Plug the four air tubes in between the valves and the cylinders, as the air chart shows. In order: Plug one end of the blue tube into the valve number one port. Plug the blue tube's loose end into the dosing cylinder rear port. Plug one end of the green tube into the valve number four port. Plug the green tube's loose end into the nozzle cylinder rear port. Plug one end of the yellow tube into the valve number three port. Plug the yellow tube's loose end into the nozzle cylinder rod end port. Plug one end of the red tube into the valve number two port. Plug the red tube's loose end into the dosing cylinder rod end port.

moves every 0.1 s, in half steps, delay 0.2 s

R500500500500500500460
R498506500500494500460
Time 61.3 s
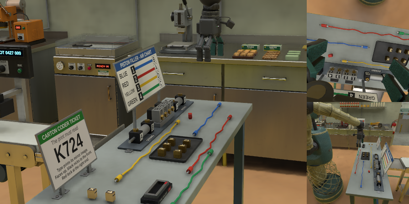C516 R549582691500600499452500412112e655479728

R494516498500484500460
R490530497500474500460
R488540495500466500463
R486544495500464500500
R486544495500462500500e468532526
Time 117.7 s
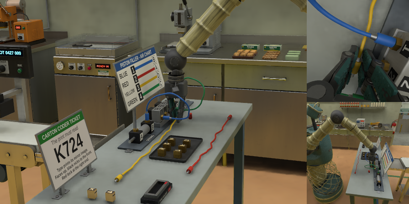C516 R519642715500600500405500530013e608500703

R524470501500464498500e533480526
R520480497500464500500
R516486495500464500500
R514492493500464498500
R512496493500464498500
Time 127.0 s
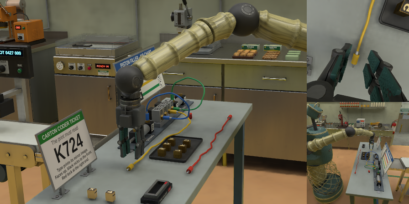C516 R479640611500600500593500465036e575546674

hold
R500502500500500500492
R498512498
R496524498502498500500
R498534498e492524500
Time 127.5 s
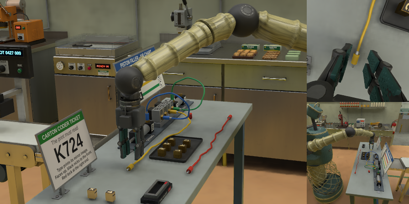C516 R479641611500600499594500465028e575547674

R500536498e491532511
R500528500e493530514
R500518500e495524512
hold
hold
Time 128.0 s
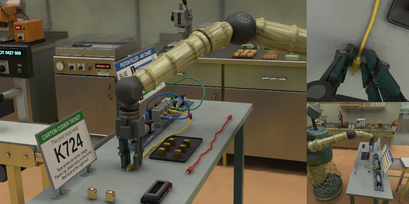C516 R478649611500600500594500466028e573554675

R500500500500500500472
hold
hold
hold
hold
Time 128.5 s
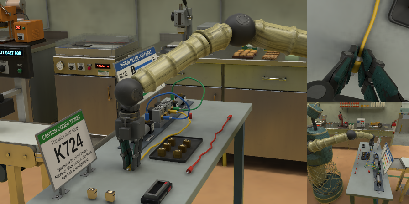C516 R478649611500600500594500466013e573554676

R502486500500498500500
R504466502500496500500
R515442511504488500500
R531424520506476498500
R546416531508472496500e528432540
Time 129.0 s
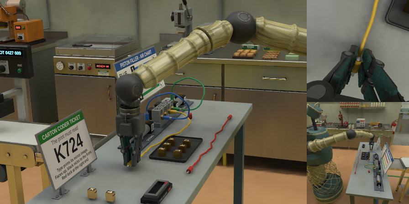C516 R480642612500600502595501470013e574549677

R558418540508472496500e533428550
R563424544508472496500e539426552
R565430548510474497500e543430555
R567436554510474499500e547432557
R571442558510472499500e551436559
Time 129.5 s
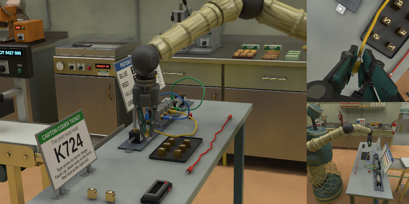C516 R495621623499600510600501496013e584528690

R572450562510472499500e554440561
R572456566512472499500e556446563
R572460570512472499500e560450564
R574466573512472501500e562454564
R574470575512472501500e566458566
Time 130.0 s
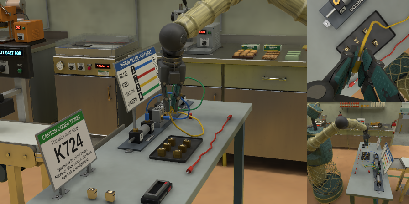C516 R515607640494598518597501523013e600512708

R572474576512472501500e568462566
R569480578512472503500e572466568
R567484580512472505500e576472569
R567488584514472505500e580478569
R565490586514472507500e584482571
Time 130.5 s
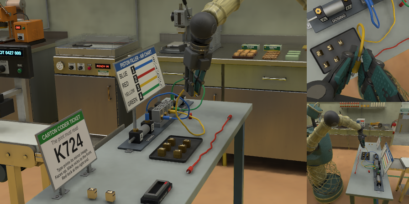C516 R534601661484595526587501549013e620501727

R559492588514470507500e588488573
R557494590513470509500e590496574
R553500591513470511500e596506578
R547500593511470511500e599516580
R540504595511470513500e601526580
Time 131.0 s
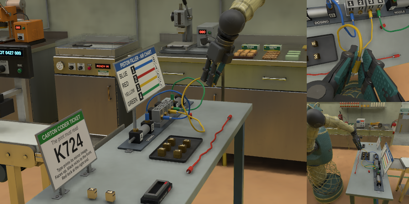C516 R550599686467589531569501572013e645499749

R534506594513468515500e603536580
R526510594513468517500e603548580
R518512593511470517500e603560578
R511514591509472519500e604572574
R505516590509472521500e602582570
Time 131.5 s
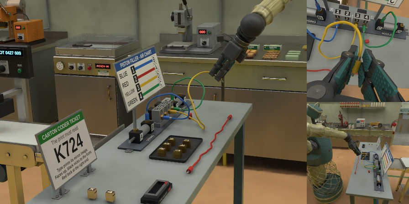C516 R559601712446580526544500590013e674511771

R497518588509470523500e598590564
R489518587507470522500e593594554
R481522587507472522500e585596547
R475522585505472524500e574590536
R471524582502474526500
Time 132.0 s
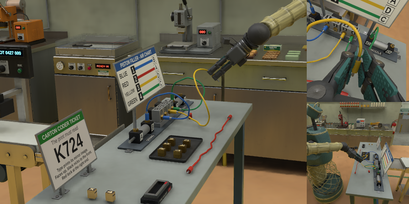C516 R557607737425565513517500599013e700536788

R467522580502474528500
R461524578500474528500
R457526576498474528500
R458526570496476526500
R460522564496478526500
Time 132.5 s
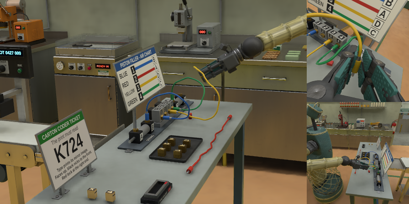C516 R548614759410544493492500600013e711555793

R460520558494480526500
R461522554494480526500e477570515
R459522550492482526500e465562512
R455520547490482525500e453556509
R453522543490480527500e444552507
